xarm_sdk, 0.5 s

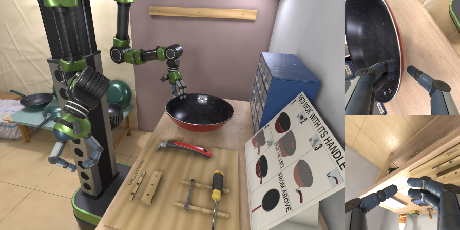R 345 -540 1023, 27 -31 -91, 51 85 -14, 16, tips 0 -17 129, 12 17 131, -12 16 131. L 403 138 957, 48 -38 -79, -62 49 -62, 18, tips 0 17 145, 12 -17 146, -12 -17 147. Base. Camera 720 -863 1439, -30 82 -49, 94 35 2
right.set_servo_cartesian([344.7, -540.4, 1022.5, -171.6, 22.5, 152.3])
right.set_gripper_position(111)
right.move_thumb(0.0, -17.3, 129.4)
right.move_index(11.5, 16.5, 130.9)
right.move_middle(-11.5, 16.0, 131.0)
left.set_servo_cartesian([403.5, 138.0, 956.7, -141.8, 0.0, -128.5])
left.set_gripper_position(120)
left.move_thumb(0.0, 17.5, 145.2)
left.move_index(11.5, -17.5, 146.5)
left.move_middle(-11.5, -17.4, 146.6)
base.move(0.0, 0.0, 0.0)

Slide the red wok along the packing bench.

right.set_gripper_position(113)
right.move_thumb(0.0, -17.4, 129.3)
right.move_index(11.5, 16.6, 130.8)
right.move_middle(-11.5, 15.9, 131.1)
left.set_gripper_position(22)
left.move_thumb(0.0, 10.4, 145.2)
left.move_index(11.5, -8.9, 146.5)
left.move_middle(-11.5, -8.5, 146.7)
base.move(-0.1, -0.1, 0.0)
